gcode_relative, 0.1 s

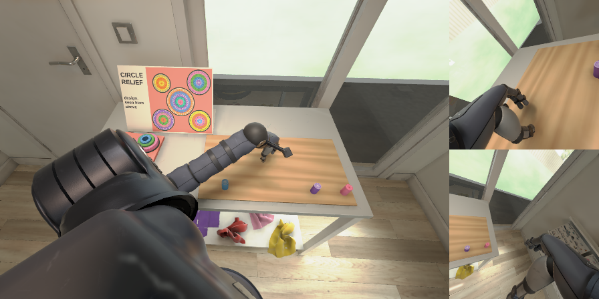R 499 -101 450, 0 0 -100, 100 0 0, 96, tips 15 -12 123, 21 106 124, 4 106 125, -13 107 122, -28 104 102. L 528 293 91, 0 -2 -100, -98 -19 0, 40, tips 15 -19 125, 24 -74 126, 6 -75 125, -10 -40 66, -21 -39 59. Base. Head 49 52. Camera 100 57 712, 40 47 -79, 76 -66 0

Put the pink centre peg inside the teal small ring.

T2 G91 G1 X11.7 Y-20.7 Z-0.1 A0.3 B0.2 C-2.5 S40.4
